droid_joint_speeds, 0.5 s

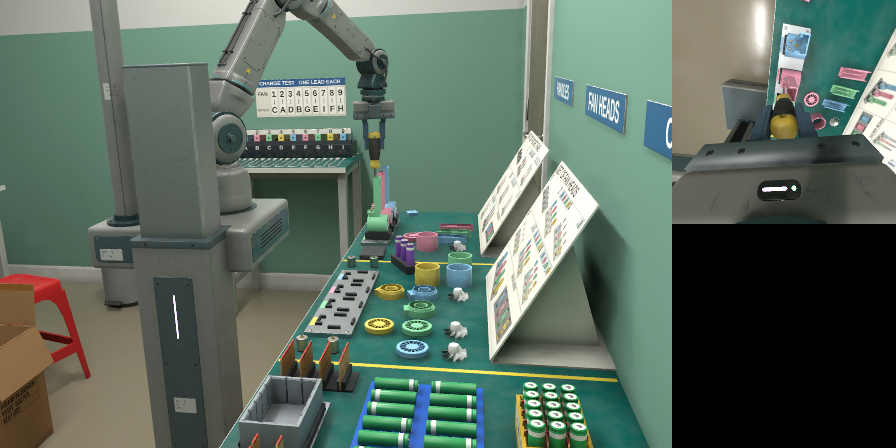R joints 32 29 -2 97 1 55 -49, 495 -292 1055, 1 0 -100, 23 -97 0, 31. Torso joints 582. Base. Camera -1285 -549 1285, 95 20 -24, 20 -98 -4

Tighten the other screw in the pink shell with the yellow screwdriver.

[-0.35, 0.04, -0.49, -0.01, 0.27, 0.03, 1.90, 1.00, 0.000, 0.000, 0.000, 0.000]
